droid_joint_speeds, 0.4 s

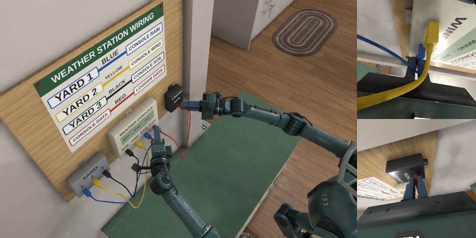R joints 92 -3 -53 51 43 -31 -70, 716 110 440, 81 59 0, 1 -1 -100, 8. L joints 102 42 -77 49 -32 42 31, 716 267 439, 72 -70 1, -1 0 100, 8. Torso joints 262. Base. Camera 255 697 1304, 40 -48 -79, -78 -63 -1

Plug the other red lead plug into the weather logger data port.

[0.03, -0.04, -0.01, -0.12, 0.08, 0.05, -0.08, 1.00, -0.01, -0.08, 0.02, -0.15, 0.01, 0.06, -0.05, 1.00, 0.000, 0.000, 0.000, 0.000]
